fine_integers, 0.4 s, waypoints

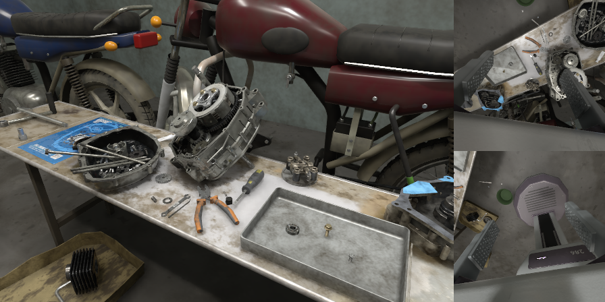R 307 43 493, 0 0 -100, 0 -100 0, 104. L 309 447 415, 1 -1 -100, -2 100 -1, 104. Camera 287 14 406, 25 85 -47, 96 -29 0
30651,4298,49325,31407,8,-33,10400,30936,44721,41540,-297,31317,-195,10400

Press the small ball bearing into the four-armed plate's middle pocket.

30532,4360,49277,31413,5,-10,10400,32993,50278,32869,-4387,29460,-3583,10400
